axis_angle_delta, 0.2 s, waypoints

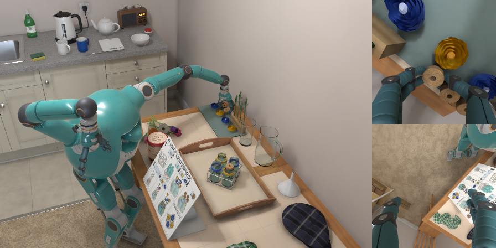R 283 -428 505, 0 0 -100, 0 100 0, 126, tips 0 -75 146, 12 74 147, -12 74 147. L 366 783 38, 12 9 -99, -99 6 -12, 34, tips 0 26 145, 12 -25 146, -12 -26 146. Base. Camera 1044 -1218 1454, -35 72 -59, 89 46 2

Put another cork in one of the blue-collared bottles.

left position: 0.0 0.0 0.2; gripper: 1.9; thumb: 0.0 -1.0 -0.3; index: 0.0 0.7 -0.2; middle: 0.0 0.8 -0.2
